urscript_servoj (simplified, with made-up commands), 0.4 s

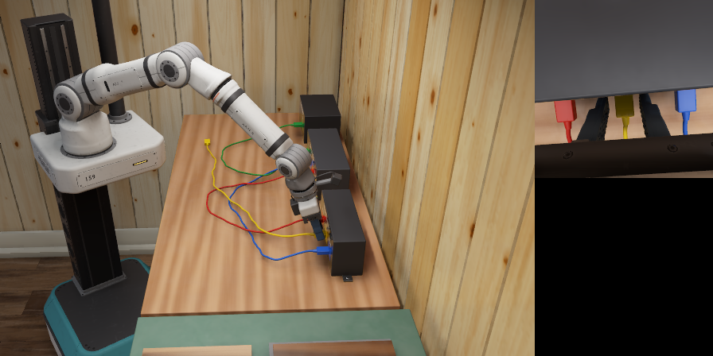R joints -28 62 66 15 37 -40, 706 382 56, 18 27 -95, 84 -54 0, 35. Torso joints 539. Base. Camera 1619 -412 935, -71 49 -51, 57 82 0
servoj([-0.4869, 1.0816, 1.1470, 0.2647, 0.6409, -0.7005])
rq_move(175)
set_torso([0.539])
set_base([0.000, 0.000, 0.0000])

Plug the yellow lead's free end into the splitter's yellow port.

servoj([-0.4890, 0.9736, 1.2688, 0.2782, 0.6309, -0.7321])
set_base([0.000, 0.000, 0.0002])
